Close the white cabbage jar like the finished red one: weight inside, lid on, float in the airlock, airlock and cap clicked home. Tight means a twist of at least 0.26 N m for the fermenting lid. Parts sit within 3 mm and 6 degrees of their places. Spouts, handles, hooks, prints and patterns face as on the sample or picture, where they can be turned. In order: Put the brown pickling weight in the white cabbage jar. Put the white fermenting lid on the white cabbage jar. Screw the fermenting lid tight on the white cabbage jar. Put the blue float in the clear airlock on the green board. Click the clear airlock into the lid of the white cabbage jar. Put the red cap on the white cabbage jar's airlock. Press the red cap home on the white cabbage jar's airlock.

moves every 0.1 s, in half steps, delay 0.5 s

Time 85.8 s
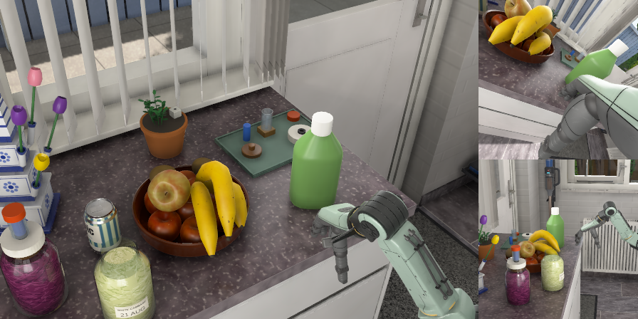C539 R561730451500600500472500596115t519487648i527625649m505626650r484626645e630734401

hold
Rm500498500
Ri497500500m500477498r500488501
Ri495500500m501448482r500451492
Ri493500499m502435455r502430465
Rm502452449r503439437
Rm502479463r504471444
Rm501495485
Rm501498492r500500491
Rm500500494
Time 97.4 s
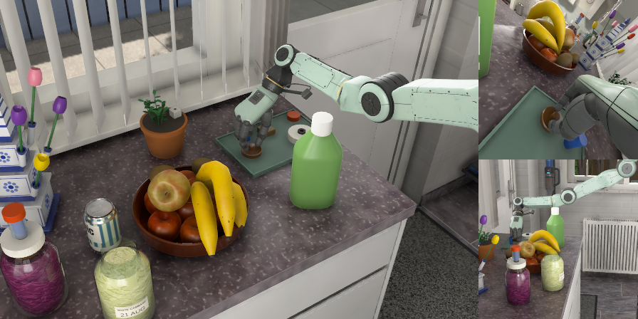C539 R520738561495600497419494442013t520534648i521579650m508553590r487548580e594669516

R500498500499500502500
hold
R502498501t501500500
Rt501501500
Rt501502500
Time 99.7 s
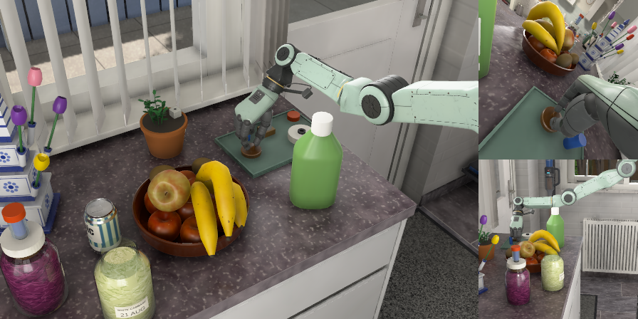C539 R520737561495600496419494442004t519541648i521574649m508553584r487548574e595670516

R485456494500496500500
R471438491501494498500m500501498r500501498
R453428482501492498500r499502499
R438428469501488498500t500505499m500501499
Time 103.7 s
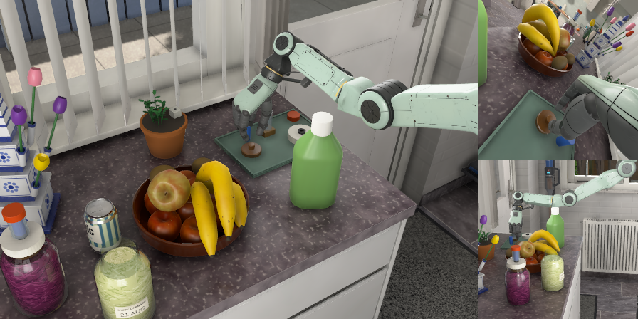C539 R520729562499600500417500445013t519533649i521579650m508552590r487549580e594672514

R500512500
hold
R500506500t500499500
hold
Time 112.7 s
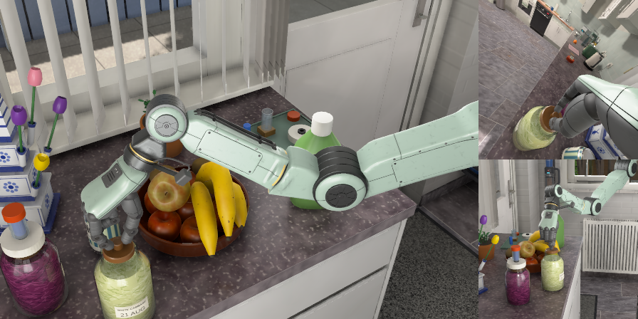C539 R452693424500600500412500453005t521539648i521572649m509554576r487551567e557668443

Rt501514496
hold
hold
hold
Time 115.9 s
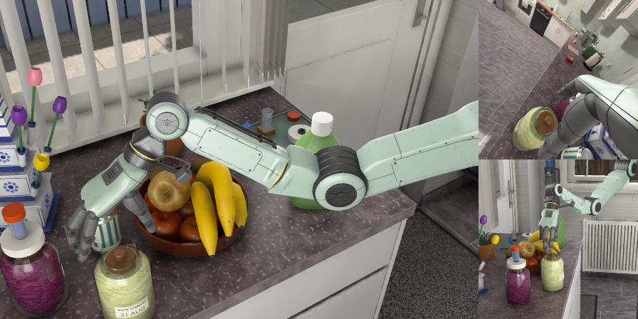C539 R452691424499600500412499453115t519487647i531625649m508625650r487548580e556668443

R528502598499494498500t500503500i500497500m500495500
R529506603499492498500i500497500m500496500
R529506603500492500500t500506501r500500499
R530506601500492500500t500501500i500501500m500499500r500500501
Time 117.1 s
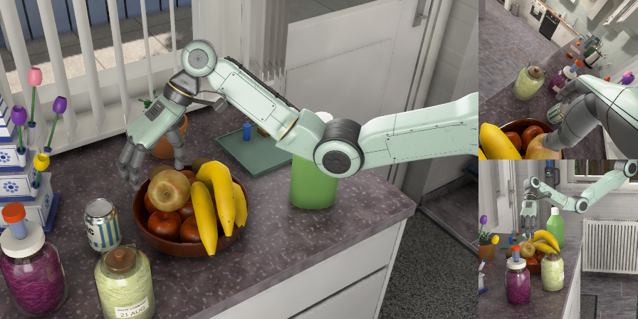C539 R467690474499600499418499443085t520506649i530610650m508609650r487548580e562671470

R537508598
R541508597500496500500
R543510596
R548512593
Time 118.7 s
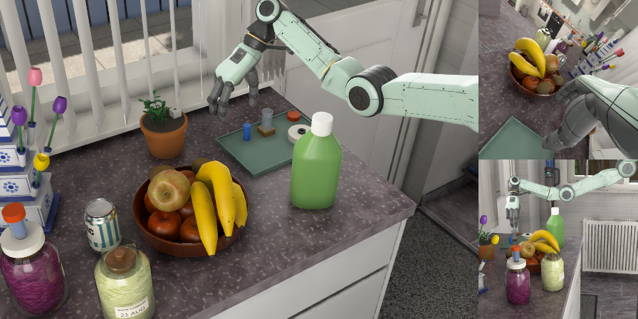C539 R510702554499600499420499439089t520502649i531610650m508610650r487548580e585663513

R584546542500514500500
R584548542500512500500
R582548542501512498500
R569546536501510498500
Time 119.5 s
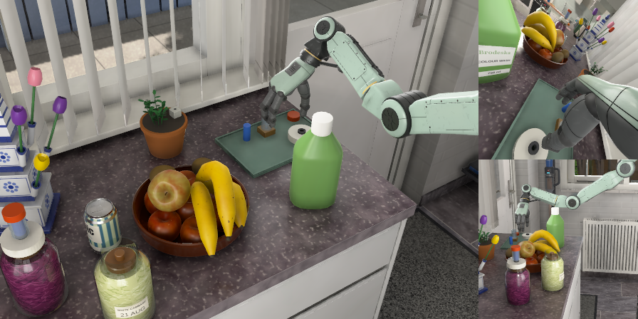C539 R547723575499600499410499457089t520502649i531610650m508610650r487548580e609681517

hold
R500500500
hold
hold
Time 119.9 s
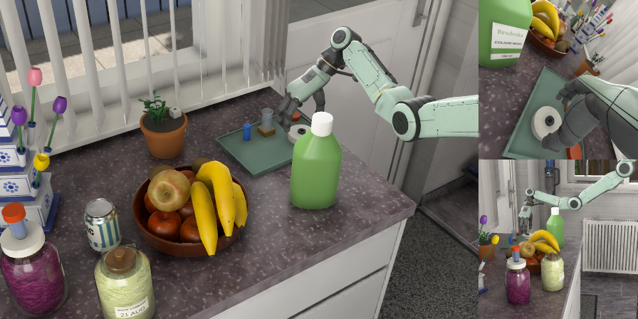C539 R557731580499600500408499461089t520502649i531610650m508610650r487548580e617684518

hold
hold
R500510500
R502520501
R502528501
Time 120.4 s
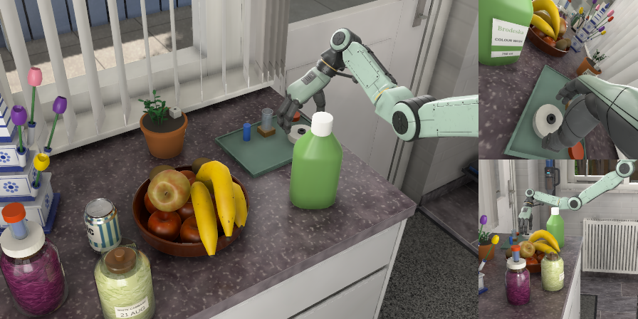C539 R558732580500600500408500462089t520502649i531610650m508610650r487548580e617684518

R500532500
R500528500
R500518500
R500510500
R500506500
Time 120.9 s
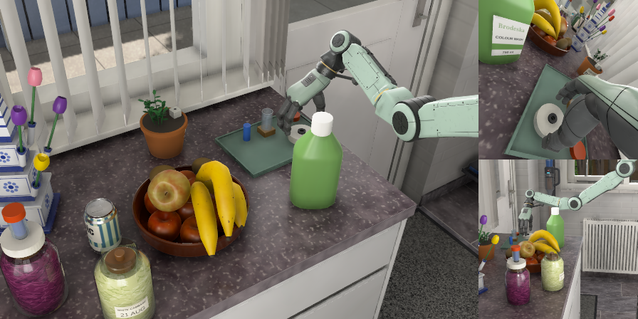C539 R558735580500600500408500462089t520502649i531610650m508610650r487548580e617685518

hold
hold
Rm500498500
Rt500503500i500496500m500495500
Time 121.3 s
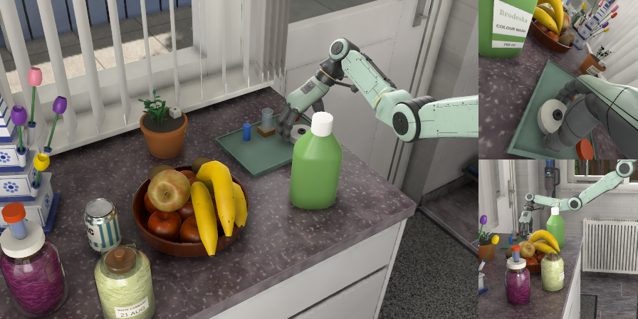C539 R558740580500600500408500462089t520502649i531610650m508610650r487548580e617685518

hold
Rt500503500m500495500
Rt500503500i500496500m500495500
Rt500503500m500495500
Rt500503500i500496500m500495500
Rt500498500i500496500m501500500
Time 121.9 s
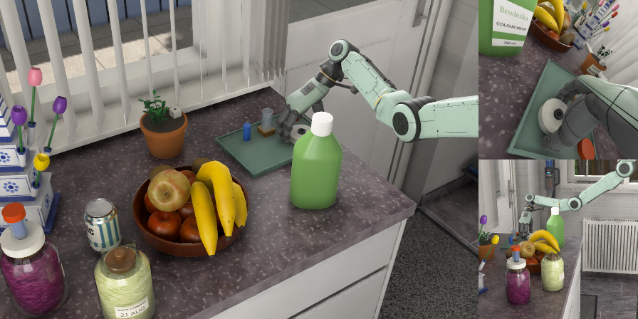C539 R558741580500600500408500462087t520503649i531609650m508608650r487548580e617685518

Ri500496500m500501500
Ri500496500
Rt500505500i500499500m500497500r500500499
Rt501517500i500496500m500492499r500500497
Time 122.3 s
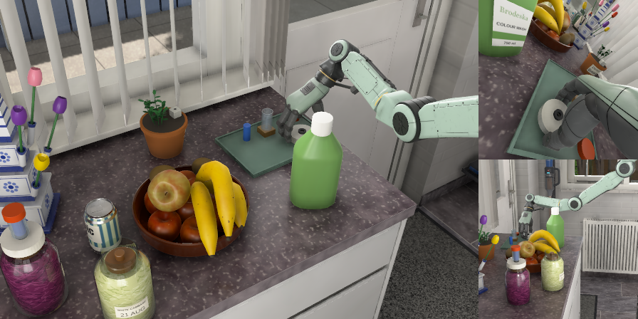C539 R558741580500600500408500462078t520506649i530604650m508602650r487548580e617685518

Rt501526499i499491500m500487498r500500496
Rt501526498i499488499m500488497
Rt501526498i499486499m500486498r500500496
R500498500
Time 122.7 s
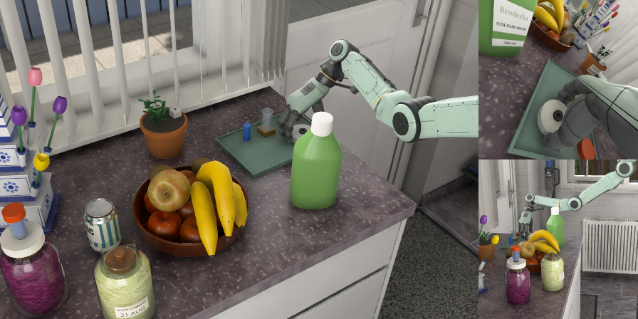C539 R558741580500600500408500462078t520504649i531600650m508602650r487548580e617685518

R500494500m500486498r500500497
R499486498r500501497
R495476495
R484460483500494500500r500501497
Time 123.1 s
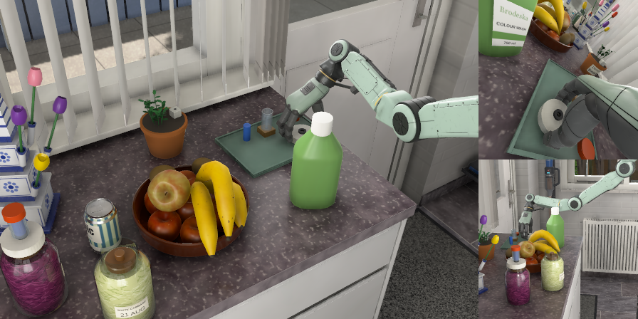C539 R558741580500600500408500462073t520508649i531601650m508600650r487548576e617685518

R470448472500490500500
R451442456500484500500r500501497
R435442446500480500500
R427444448498478499500
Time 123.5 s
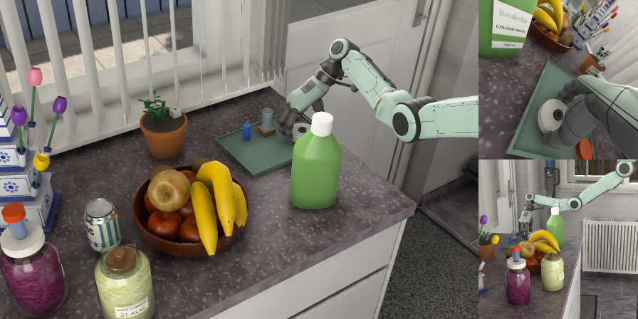C539 R557739580500600500408500462073t520508649i531600650m508600650r487549572e617685517

R422446451498478499500r500501499
R418446456500478500500
R417448460500478500500
R417448460498480499500
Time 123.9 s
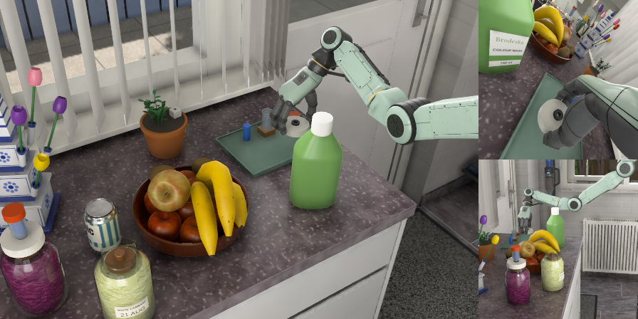C539 R549728573499600500412500453073t520508649i531600650m508600650r487550569e613685516

R416450458498480499500
R420452450499482502500
R424454443499484502500
R429460432499486502500
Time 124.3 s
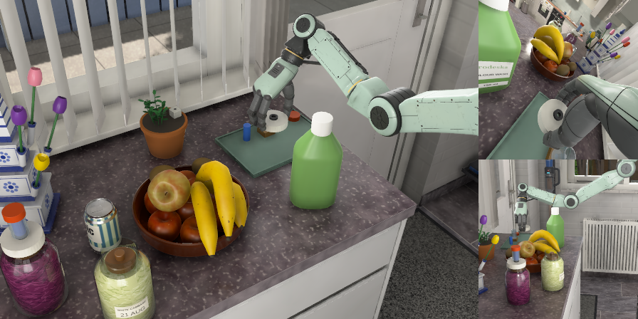C539 R531716562500600500421500439073t520508649i531600650m508600650r487551568e601678515

R435464425501488502500
R441468418500490500500
R443470415500492500500
R446474412500492500500
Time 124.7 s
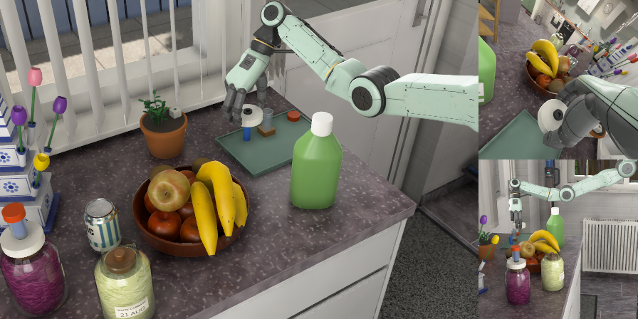C539 R513705552500600499431500428073t520508649i531600650m508600650r487551568e588664514

R451478409500492500500
R454478407498494501500
R454482406498496501500
R457484404500496500500
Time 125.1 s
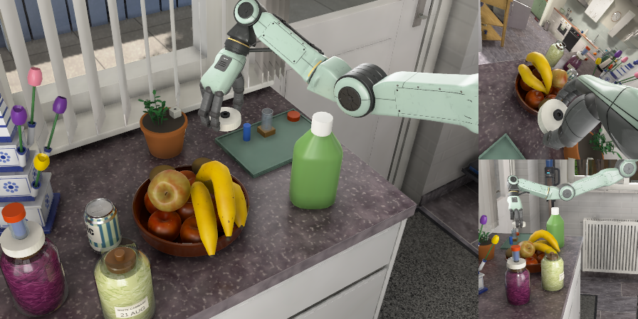C539 R499697534500600500438500422073t520508649i531600650m508600650r487551568e577659507

R459486403500496500500
R461488403
R462492401498496501500
R462494401
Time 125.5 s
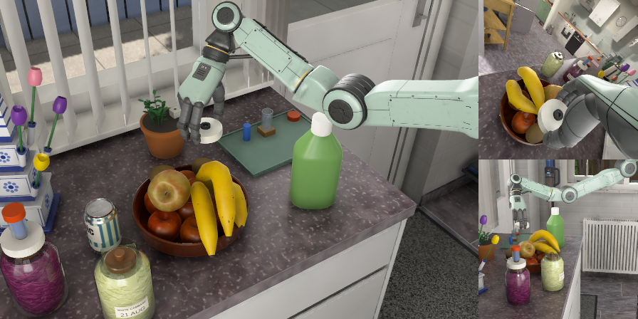C539 R488692514500600500442500419073t520508649i531600650m508600650r487551568e570660497

R462498401500498500500
R463500402500498500500
R462500399499496502500
R462500399
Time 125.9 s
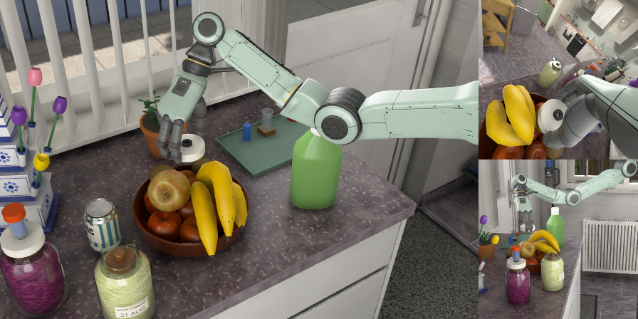C539 R478689492500600500444500417073t520508649i531600650m508600650r487551568e564662486

R463498402500498500500
R463498402500498500500
R462498401499498502500
R463498402499498502500
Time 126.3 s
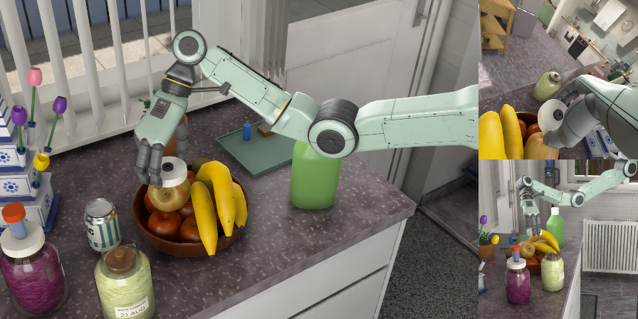C539 R470689470500600500446500416073t520508649i531600650m508600650r487551568e559662474

R465500404
R470504418499498502500
R475510438
R485514463
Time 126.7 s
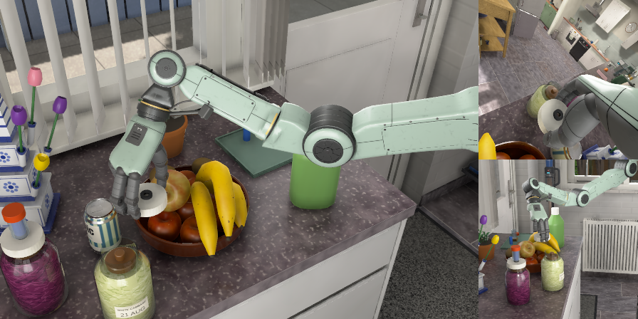C539 R461689448501600500447500415073t520508649i531600650m508600650r487551568e554658462

R494514484
R497510497
hold
R500500500t502526498
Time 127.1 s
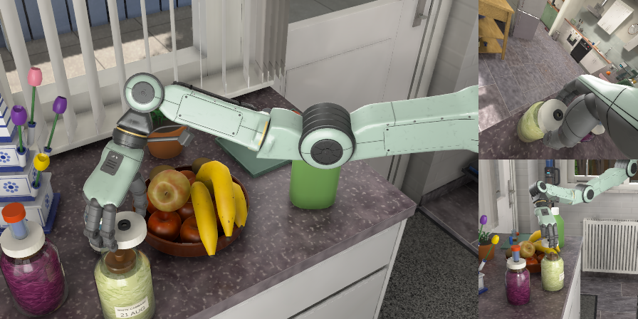C539 R454690428501600500449501414073t520508649i531600650m508600650r487551568e550649451

hold
hold
hold
hold
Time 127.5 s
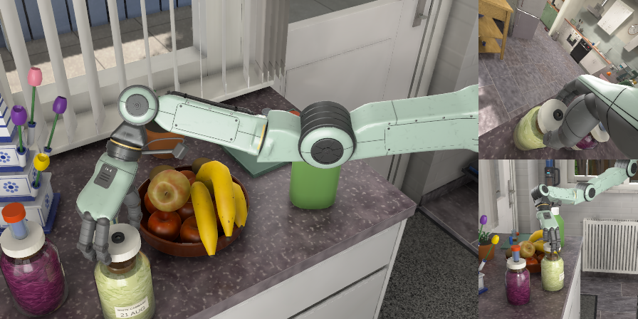C539 R452693424500600500449500414073t520508649i531600650m508600650r487551568e549647448

hold
R500508500
R499516498
R499520498
R500518500
R502520501
R500516500
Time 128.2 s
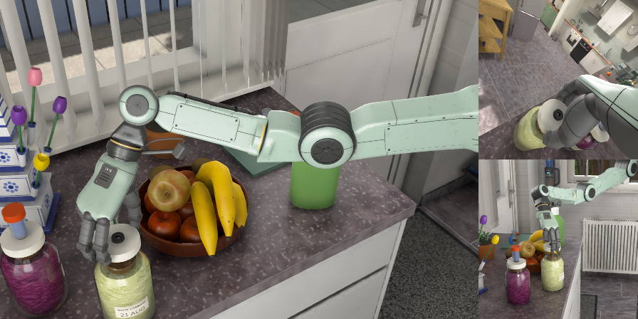C539 R452693424500600500449500414073t520508649i531600650m508599650r487551568e549647448

R502510501500512500500
R502508501500524500500
R502508501500534500500
R502508501500544500500
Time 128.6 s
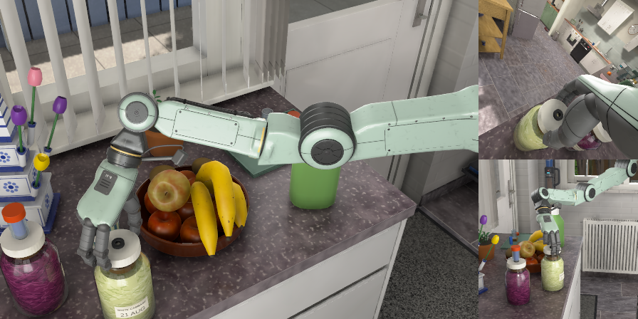C539 R452697424500600500449500414073t520508649i531600650m508599650r487551568e549647448

R502508501498548499500
R502508501498550499500
R502508499501556498500
R502508499501566498500
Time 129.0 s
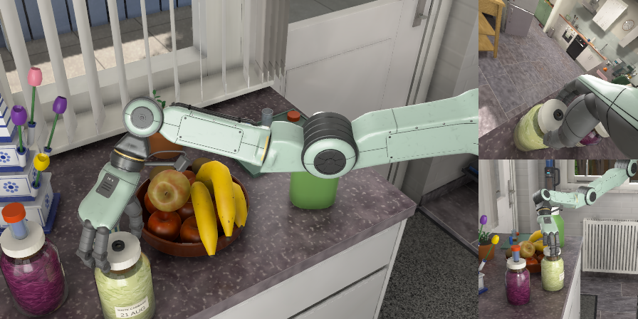C539 R452698424499600500441499419073t520508649i531600650m508600650r487551568e551654448

R502508499500572500500
R502508499500574500500
R502508499500576500500
R502508499502578499500
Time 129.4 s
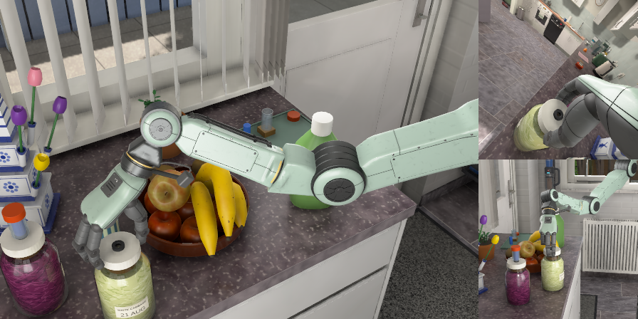C539 R452698424499600499417499444073t519508649i531600650m508600650r487551568e556668444

R503508497502578499500
R501508496502576501500
R501508496502568501500t504526498
R501508496501558498500
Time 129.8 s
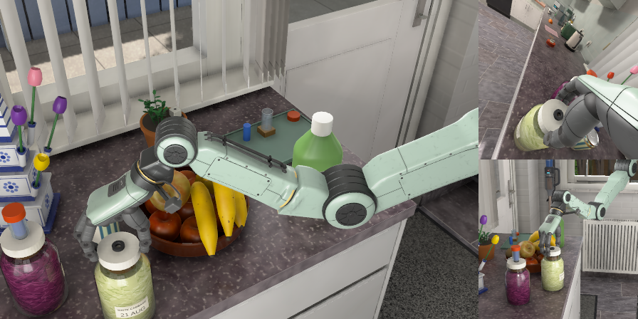C539 R452698424499600499400499493073t519508649i531600650m508600650r487551568e561675437

R501508496501552498500
R501508496502550499500
R501506496500544500500
R499504496500536500500
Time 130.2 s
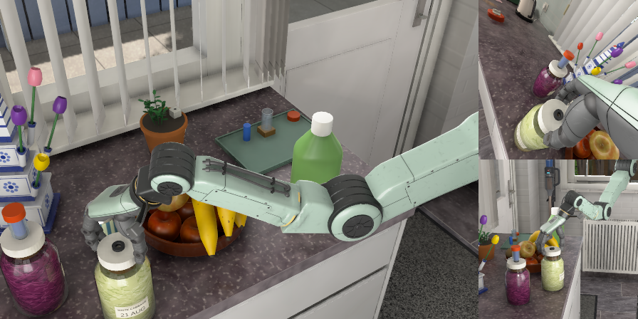C539 R452698425499600500413499550073t519508649i531600650m508600650r487551568e560672427

R499502496501530498500
R499502496500518500500
R499502496500508500500
hold
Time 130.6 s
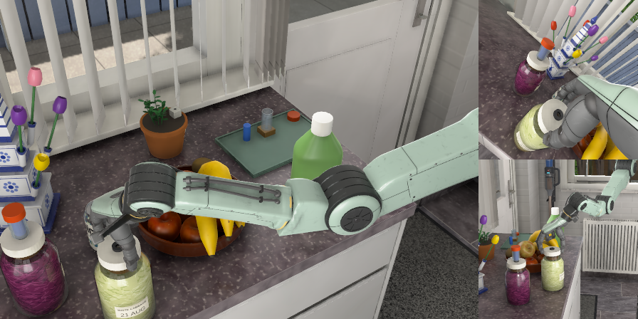C539 R452698425500600500441500581073t520508649i531600650m508600650r487551568e555661421

hold
Rt502522498i499488499m500488498
Rt501509500i499495500m500495499
Rt500499500i500501500m500500501
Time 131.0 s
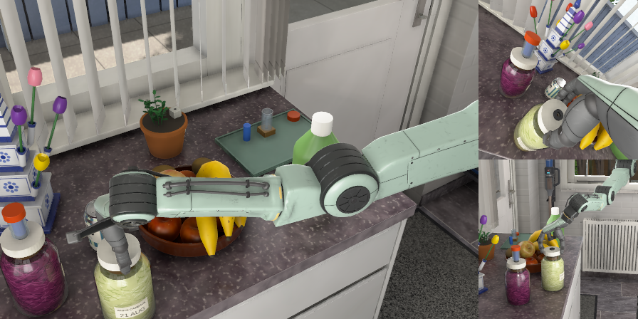C539 R452698424500600500459500591073t520508649i531600650m508600650r487551568e552648419

Rm500501500
Rt500499500i500501500
Rm500500499
R501500498t500499500i500501500m500501500
R501490498
R500478500
R500468500
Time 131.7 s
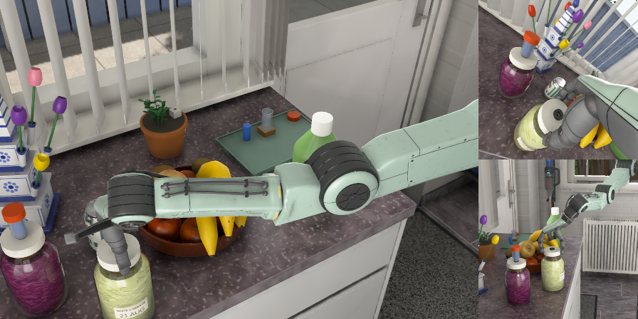C539 R452698424500600500460500592077t520506649i531603650m508602650r487551568e552647418

R502464501t500501500
R502474501i500501500m500502500r500499504
Rm500503500r500499506
Rt499501500r500499506
Ri500501500r500499507
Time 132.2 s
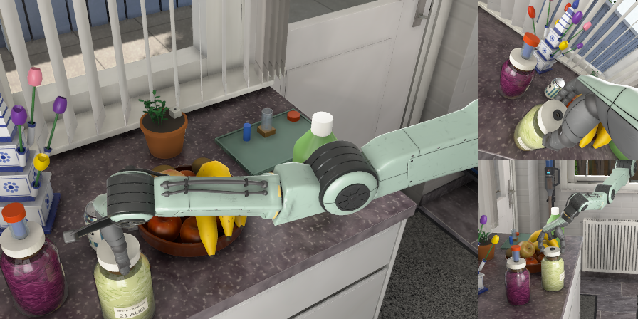C539 R452696424500600500460500592079t520506649i531604650m508603650r487551568e551646418

R500500500500498500500t499500500i500499500m500499500r500498507
R500500500500488500500t500503500i500496500m500495500
R501500502500476500500t500507500i500492500m500492500
R501500502500464500500t500510500i500490500m500489500
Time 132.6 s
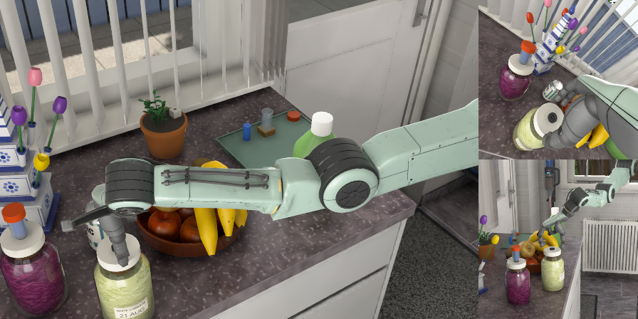C539 R452691424500600500460500592079t520506649i531604650m508605650r487550571e551645418

R500500500500452500500t500510500i500496500m500495500
R500500500500444500500t500503500i500495500m500495500
R502500501500444500500t500503500
R501500502499438502500t500503500
